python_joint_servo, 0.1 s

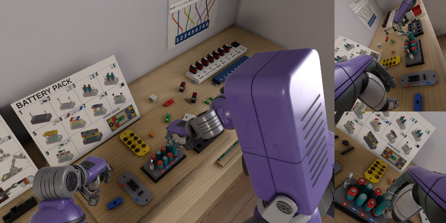R joints 110 44 -82 131 50 -92 84, 461 -87 122, 0 0 -100, 100 0 0, 11, tips 15 34 124, 24 61 125, 7 59 124, -10 43 56. L joints 80 52 -27 108 89 -90 -20, 487 207 184, 0 0 -100, -46 89 0, 19, tips 15 -30 124, 24 -63 125, 6 -64 125, -10 -40 66. Torso joints 411. Base. Camera 108 333 889, 47 -49 -73, -70 -71 3
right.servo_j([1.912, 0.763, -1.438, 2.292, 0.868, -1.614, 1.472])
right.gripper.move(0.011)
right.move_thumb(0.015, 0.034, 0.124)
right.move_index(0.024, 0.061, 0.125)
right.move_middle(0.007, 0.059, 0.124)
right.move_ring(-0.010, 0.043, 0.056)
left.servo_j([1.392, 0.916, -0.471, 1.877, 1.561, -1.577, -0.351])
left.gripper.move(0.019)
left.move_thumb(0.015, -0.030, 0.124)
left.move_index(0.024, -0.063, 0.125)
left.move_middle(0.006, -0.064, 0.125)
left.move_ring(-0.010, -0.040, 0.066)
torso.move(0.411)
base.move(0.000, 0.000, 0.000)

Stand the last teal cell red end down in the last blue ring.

right.servo_j([1.904, 0.760, -1.447, 2.294, 0.847, -1.616, 1.476])
right.gripper.move(0.000)
right.move_thumb(0.017, 0.044, 0.121)
right.move_index(0.023, 0.055, 0.123)
right.move_middle(0.006, 0.056, 0.123)
right.move_ring(-0.010, 0.042, 0.056)
